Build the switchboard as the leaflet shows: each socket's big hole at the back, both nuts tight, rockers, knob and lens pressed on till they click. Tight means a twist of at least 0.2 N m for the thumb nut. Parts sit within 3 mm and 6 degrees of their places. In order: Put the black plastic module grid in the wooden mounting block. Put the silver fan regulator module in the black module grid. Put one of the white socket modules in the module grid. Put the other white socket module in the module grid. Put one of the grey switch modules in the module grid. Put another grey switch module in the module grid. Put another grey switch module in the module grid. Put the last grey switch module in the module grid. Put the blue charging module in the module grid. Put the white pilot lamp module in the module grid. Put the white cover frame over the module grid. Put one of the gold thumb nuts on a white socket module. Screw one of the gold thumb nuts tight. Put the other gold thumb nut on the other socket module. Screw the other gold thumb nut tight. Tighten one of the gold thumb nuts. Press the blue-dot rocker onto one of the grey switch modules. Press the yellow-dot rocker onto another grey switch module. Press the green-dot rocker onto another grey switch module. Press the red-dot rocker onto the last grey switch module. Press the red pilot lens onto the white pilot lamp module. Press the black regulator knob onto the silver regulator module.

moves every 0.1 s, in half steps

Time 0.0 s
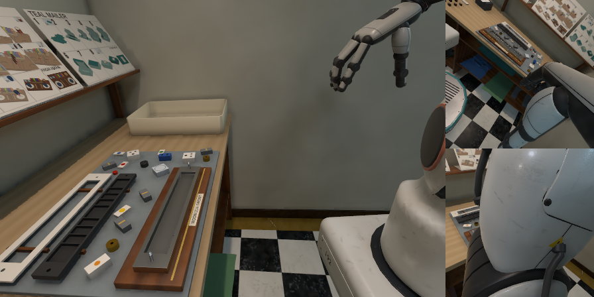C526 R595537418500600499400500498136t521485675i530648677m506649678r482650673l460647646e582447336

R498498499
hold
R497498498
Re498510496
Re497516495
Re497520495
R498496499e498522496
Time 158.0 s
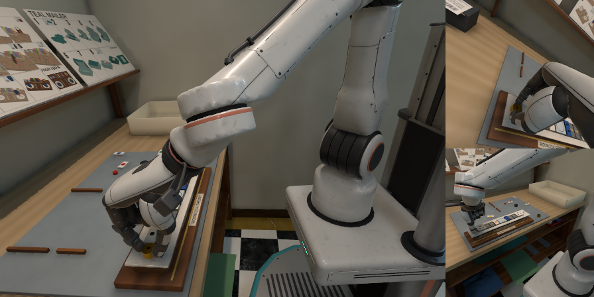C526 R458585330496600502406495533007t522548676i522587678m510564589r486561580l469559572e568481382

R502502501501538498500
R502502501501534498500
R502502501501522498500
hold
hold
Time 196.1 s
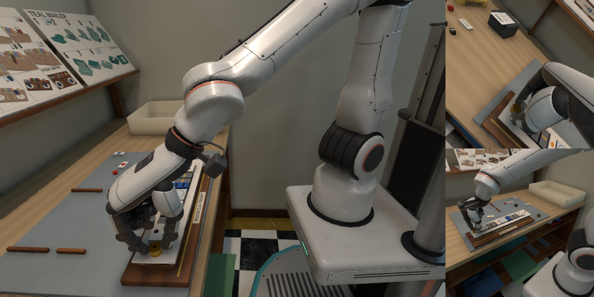C526 R460586331500600500401500483007t519546676i522587678m509562602r486557591l470556582e575481387

R502500501500546500500m500500495r500500496l501501496
R502500501501552498500t507523492m500500496r500500496
R502498504501554498500m500500496r500501496l500501497
R502498504503554500500t510523492m500500496r500501496l500501497
R501498498503554500500
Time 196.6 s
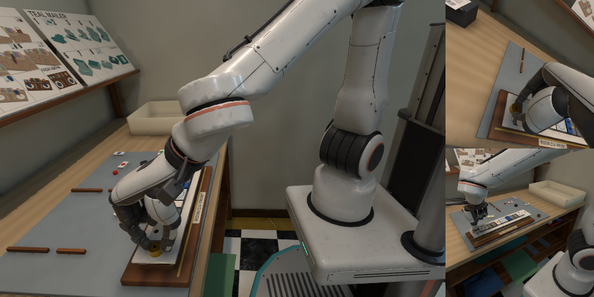C526 R460586332500600499406500535006t517547676i522586678m509563595r486558584l470558576e570481383

R501498498501546498500m500500496r500501496l500501497
R501500498501524498500t510523493i504477492m500500496l500501497
hold
Rm500501497r499502498l500501498
hold
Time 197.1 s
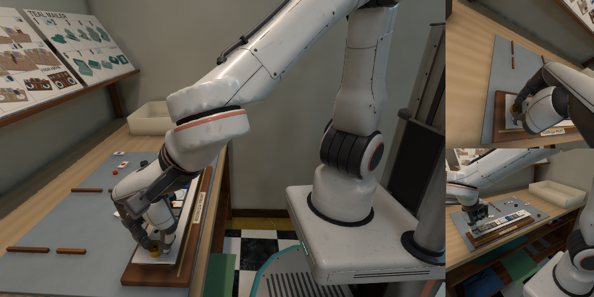C526 R460586331500600500413500549006t516548675i524586678m509563590r486559580l469559572e565481379

hold
Rt507514496i501486495
Rt501502499i500498499m500500501r500499500
Rt500499500i500501500l500500501
Rt500499500i500501500
Rt501498500i500501500
Rt501497500i500502500
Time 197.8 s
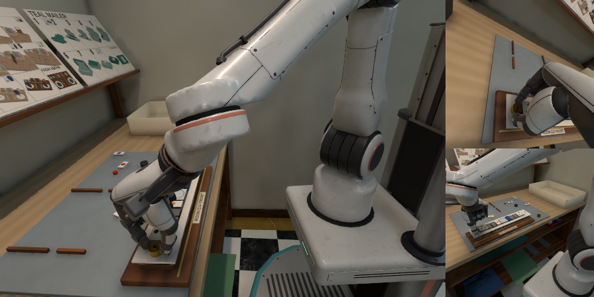C526 R460586331500600500413500549009t515546675i524589678m509564590r486559580l468560573e565481379

Rt501497500i500503500
Rt500498500
R500498503500486500500i500502500
R500498503500452500500i500502500
R500500503500426500500
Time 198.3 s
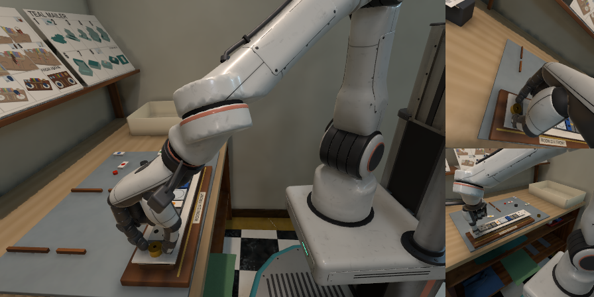C526 R460586331501600501404500527014t516543675i524592678m509564590r486559580l468560573e568481382

R502498504497434500500
R503498502497450500500
R502500501497458500500
R500500503497462500500
R500498503497462500500
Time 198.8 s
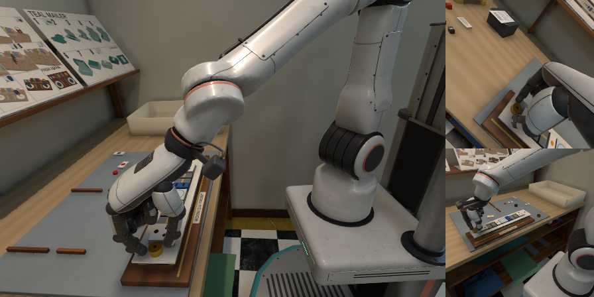C526 R460586331501600501402501481014t516543675i524592678m509564590r486559580l468560573e575481386

R499498502499470502500i500499500
hold
hold
R500500503497500500500
Rt498500500
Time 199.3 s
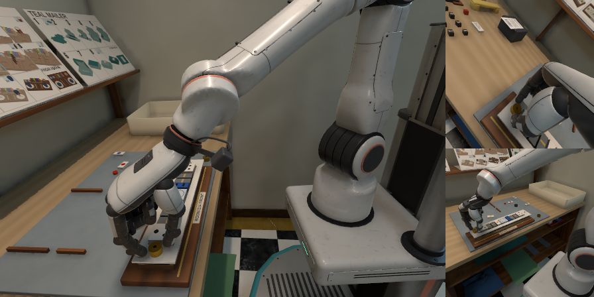C526 R460586331500600500404500472014t517543675i524591678m509564590r486559580l468560573e576481387

hold
hold
Rt504502501i498497500m500498516r500498514l502496512
hold
Rt503503501i499496500m500500511
Rt501504500i500495500
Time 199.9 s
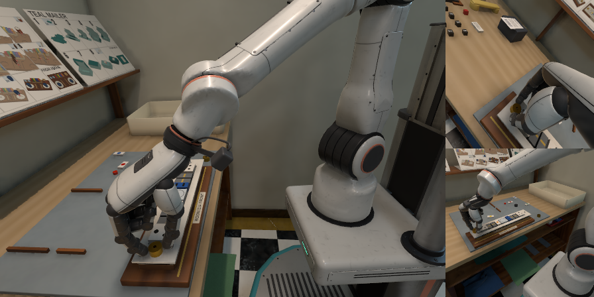C526 R460586331500600500404500472010t521544677i522589678m509561605r486557593l470556585e576481387

Rt501503499i500496499
Rt502512496i502488496m500500496r500501497l500500497
Rt502521493i503480492r500500496l501500496
Rt503523492i504477491m500500495r500500496
R502498501500508500500t503523493m500500495r500500496l501501496
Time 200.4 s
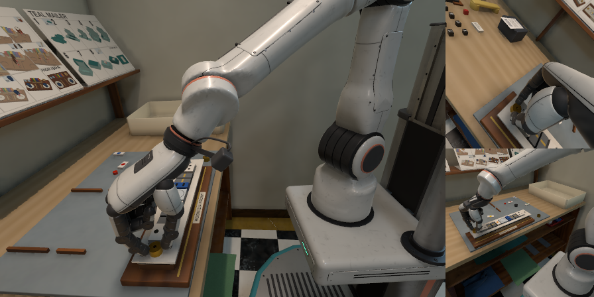C526 R460586331500600500404500472006t520547676i522586677m509562601r486557590l470556581e576481387

R502498501500524500500r500500496
R502498501500536500500m500500496r500501496l501501497
R502498501501544498500i503478492m500500496r500501496l500501497
R502498501501550498500
R502498504502554501500t509523493m500500496r500501496l500501497
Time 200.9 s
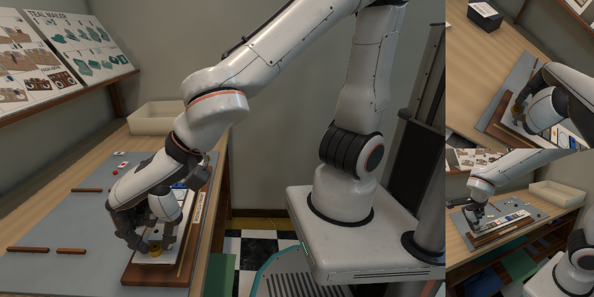C526 R460586331501600499400501505007t515547676i523587677m509562595r486558584l470558576e573481386

R502498504502556501500
R502498501503554500500t511523493m500501496r499501497l500501497
R501498498503550500500
R501498498501536498500m500501498r499502498l500501499
hold
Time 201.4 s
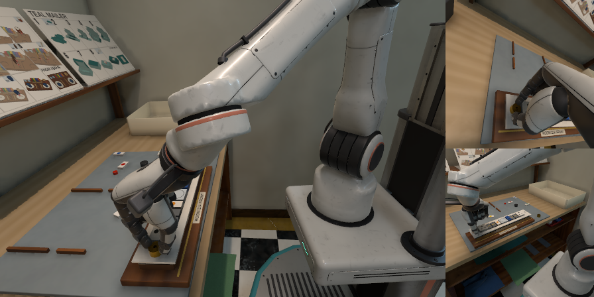C526 R460586331500600499413500549006t516547676i522586677m510564589r485560580l469559572e566481380

hold
Rt510519494i503482494r500501500
Rt504508498i501492498
Rt500499500i499500500r500499500
Ri499501500r500499500
Rt501498500i500501500
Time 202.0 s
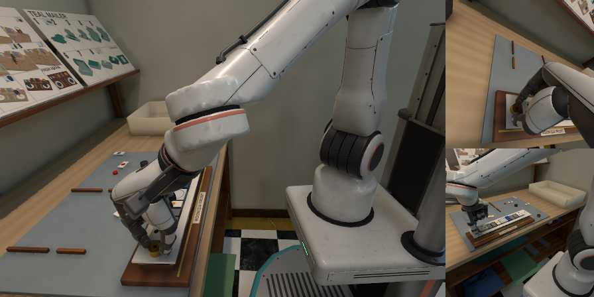C526 R460586331500600500413500549010t516546676i522589678m510564589r486559580l469560572e565481379

R502500501t500498500i500501499
Rt500498500i500501499
hold
Rt500499500i500501500
R502486501
R502472501
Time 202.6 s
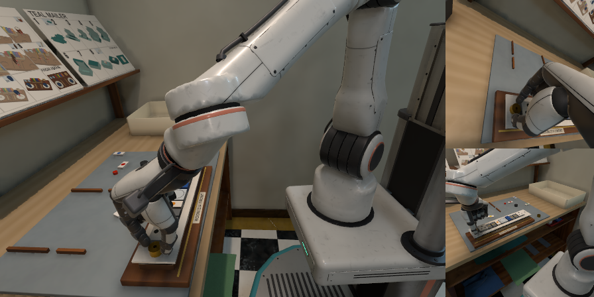C526 R460584331500600500413500549012t516543676i522590677m510564589r486559580l469560572e565481380

R500466503t501498500m500499502r500500502l500499502
R500468503t503498501m500500503r500497504l500500504
R502478501t503498501i499501501m499499510r500498508l500499505
Rt503499501m499499506r500499506l501497508
Rm500497507r500500504
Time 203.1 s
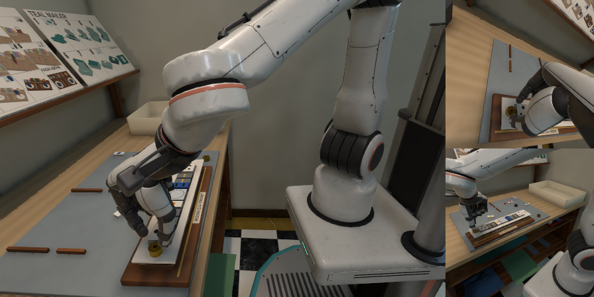C526 R460579331500600500413500549015t519541677i522592678m509562597r486557587l469557579e567481381

Rt502500500m500498506r500500503l501498504
R500498503t501499500i500501500r500500503l501500502
R502498517500496500500t501497500i500502500r500500503l501500502
R505498539500488500500m500501502r500500503
R509498566500480500500m500501502
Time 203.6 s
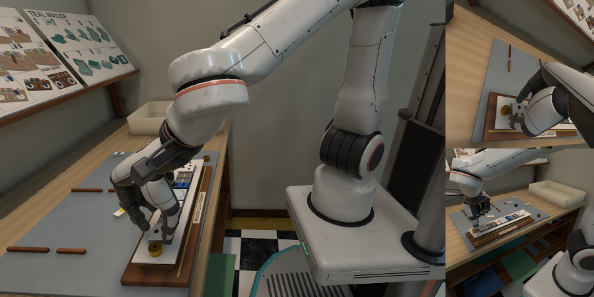C526 R461579337501600500410500544018t521538677i522594678m509560604r486557593l470556584e570481383

R513496587499474502500m500501502
R516498599499468502500m500501502r500500501
R517498605499468502500
R515498598502470501500
R513498584502474501500
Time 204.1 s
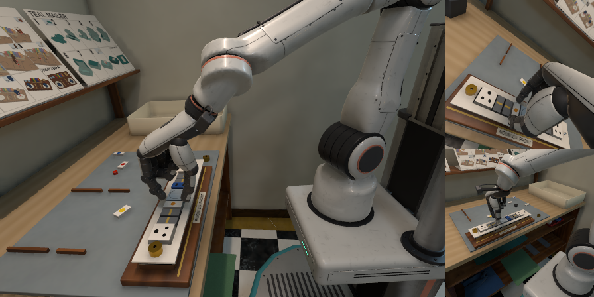C526 R464579362501600500401501516019t521538677i522595678m509561606r486557594l470556584e590483391

R512498578502476501500
R512498573502478501500
R509498566502480501500
R509500563500482500500
R509500563501482498500
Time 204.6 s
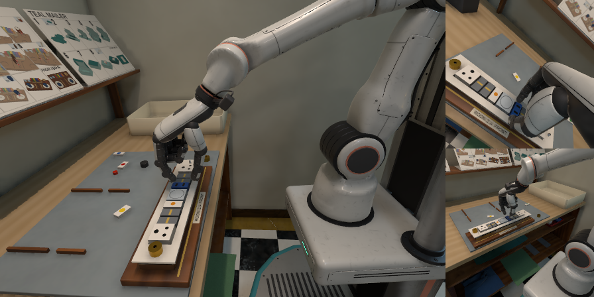C526 R467579380500600499400500496019t521538677i522595678m509561606r486557594l470556584e598485384

R509498566503480500500
R509498566502478501500
R511500567500478500500
R510500571501478498500
R509500579501476498500
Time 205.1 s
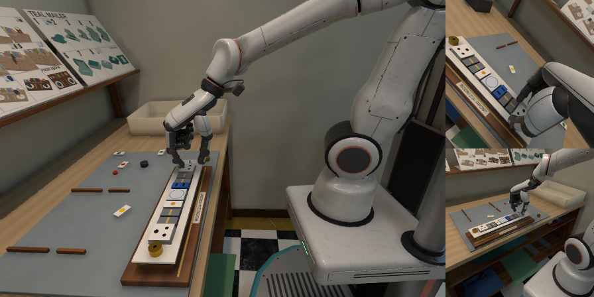C526 R469579397500600499403500478019t521538677i522595678m509561606r486557594l470556584e593483377

R511500587501472498500
R515502598501468498500
R515502604501466498500
R516502606501466498500
R515506604502466497500
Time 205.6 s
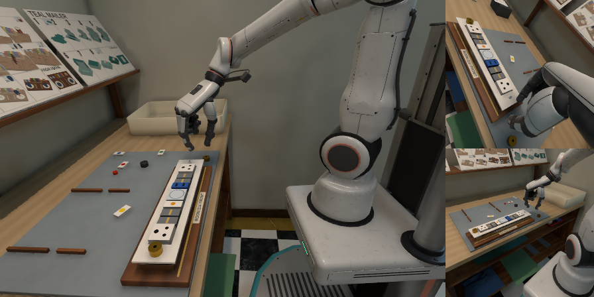C526 R473578426498600499415498447019t521538677i522595678m509561606r486557594l470556584e574481383

R516512599502468497500
R514526580501474496500
R507546549501484496500
R503556522502492497500
R502550507
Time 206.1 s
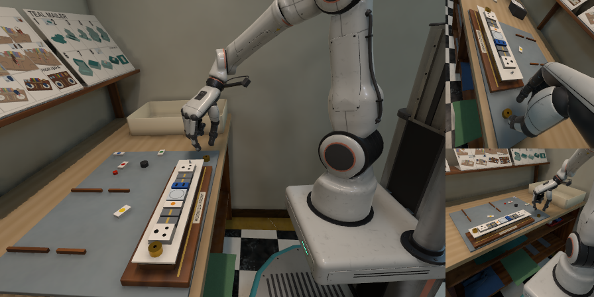C526 R475588441500600499425499434019t521538677i522595678m509561606r486557594l470556584e561482398

R503532500
hold
hold
hold
R501500498
hold
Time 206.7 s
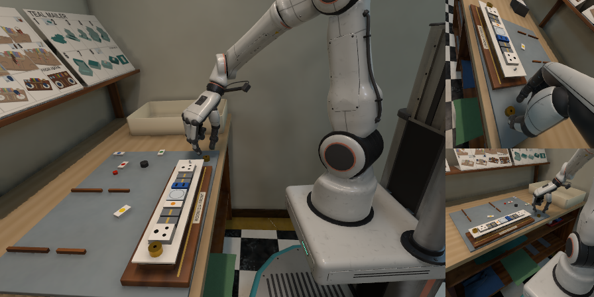C526 R475591441500600500425500434019t521538677i522595678m509561606r486557594l470556584e560482399

R501500496
hold
hold
R500502500
R500514500
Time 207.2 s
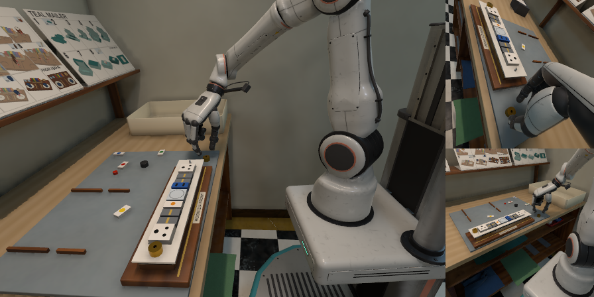C526 R475592441500600500425500434019t521538677i522595678m509561606r486557594l470556584e560482399

R499526502
R500528500
R501526498
R500518500
R500512500
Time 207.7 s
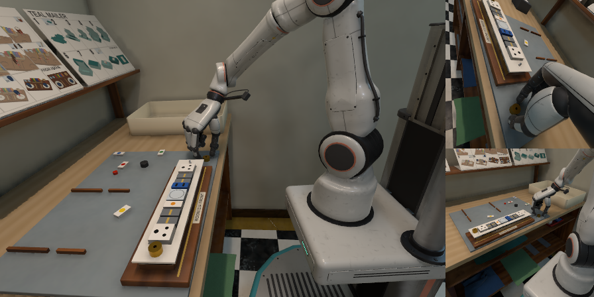C526 R475599441500600500425500434019t521538677i522595678m509561606r486557594l470556584e557483401

hold
R503504500501500498500
hold
hold
R503502500t500504500i500497500
Rt500506500i500495500
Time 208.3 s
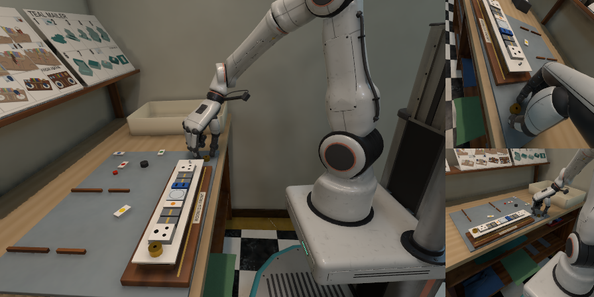C526 R475599441500600500425500434016t522540677i521594678m509561606r486557594l470556584e557483401

Ri500494500
Rt500505500i501493500
R502502501t500505500i501492499
Rt500506498i501490497m499500498r500500499l500500499
Rt501514496i502484495m500500495r500500496l500500496
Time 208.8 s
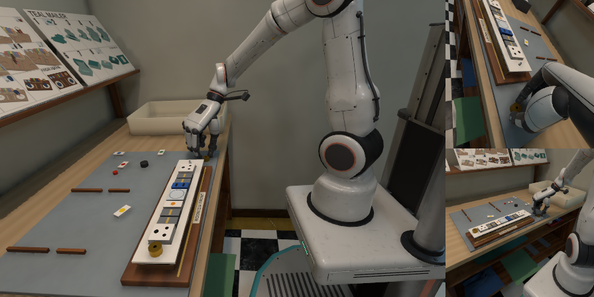C526 R475599441500600500425500434007t522547677i522589678m509561605r486557593l470556584e557483401

Rt501514496i502484496r500500496l501501496
Rt501518495i503482495m500500495r500500496l501501496
R503496500i503482494m500500495r500500496l501501497
R503492500t501517495i503482494m500500496r500501496l501501497
R501486498t501515495i502485495m500500496r500501496l500501497
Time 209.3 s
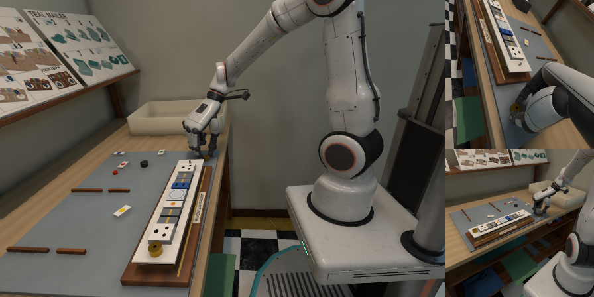C526 R475598441501600500425501434006t522547677i522587678m509562597r486557586l470557578e557483401

R500480500t501514496i502486496m500500496r500501496l500501497
R500474500t501513496i502487496m500500496r500501496l500501497
R500466500m500500496r499501497l500501497
R501456498m500501496r499501497
R499448494t501512497i502488497r499502498
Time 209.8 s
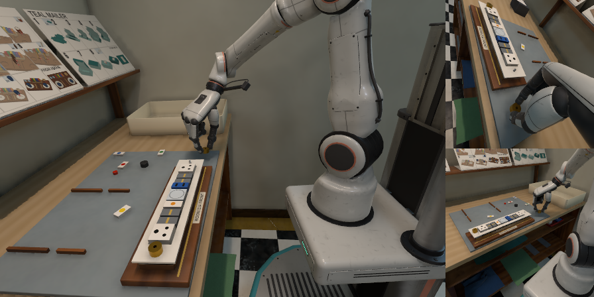C526 R475589441500600500425501434007t522547676i522587678m510563590r486559580l469559573e560482398

R492440481500494500500m500502498
R486438463500486500500r500502499l500500499
R475460432498478499500
R465486409498472499500t501510497i501489497
R463500405498468499500t501509497i501490497
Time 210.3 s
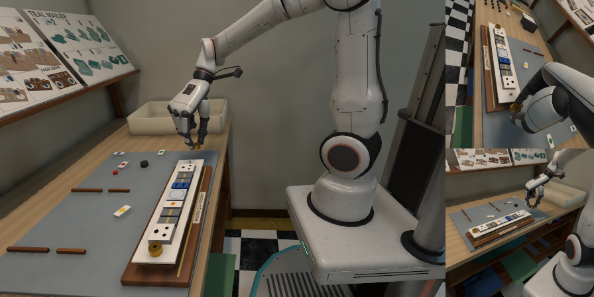C526 R470579427501600501436501423007t522547676i522587679m510564589r486561579l469559572e562482393

R467504416497472500500t501508498i501491497
R481516447496484502500
R493524477499492502500t500511497i501489497
R498518493t501514496i502487496
Rt501515496i502486496
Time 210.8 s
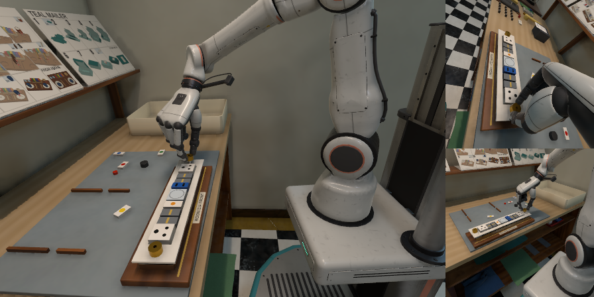C526 R465582415501600501448501415008t522547676i522587678m510564589r486561579l469559572e559482393

hold
R503500500
R503500500499500502500t501513496i502487496
R502502501
R502502504t501512497
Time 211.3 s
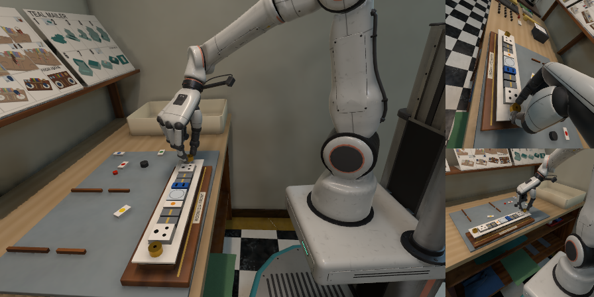C526 R465583415500600500448500415007t522547676i522587678m510564589r486561579l469559572e559482394

R502504501
R500504500499504502500
R500506500500516500500
R502504501500530500500t501512497i502489497
R503506500500536500500
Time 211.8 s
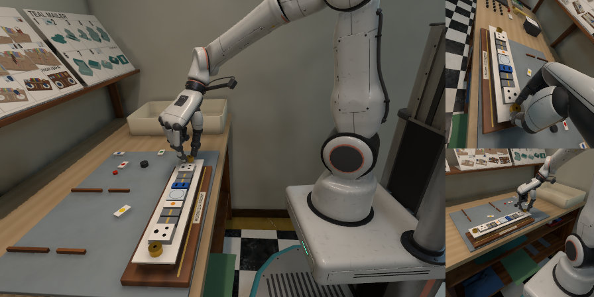C526 R465584415500600499435499424008t522546677i523586678m510564589r486561579l469559572e561481392

R503506500502538501500
R503508500502536501500
R502508501503536500500
R502508501503538500500
R503510500502538501500i501491497
